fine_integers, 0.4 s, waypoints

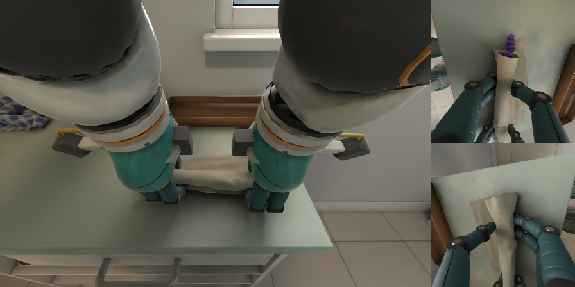R 350 -65 828, 32 -1 -95, -95 2 -32, 23, tips 0 -20 144, 12 20 146, -12 20 146. L 345 66 834, 30 0 -95, 95 -1 30, 0, tips 0 11 145, 12 -1 147, -12 -5 147. Base. Head 0 42. Camera 192 0 1048, 74 0 -67, 0 -100 0
35046,-6455,82830,-20304,20649,-3421,2294,0,-1987,14447,1151,2019,14554,-1152,2016,14550,34507,6584,83418,20706,20431,3261,0,0,1117,14549,1151,-71,14694,-1152,-455,14660,0,0,0,-15,7331

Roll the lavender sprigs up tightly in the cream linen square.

35225,-6453,82619,-20732,21092,-2541,2261,0,-1933,14401,1152,2042,14523,-1151,2055,14538,34749,6652,83484,21186,20873,2455,0,0,641,14380,1151,368,14516,-1152,-41,14521,0,-47,0,-21,7330
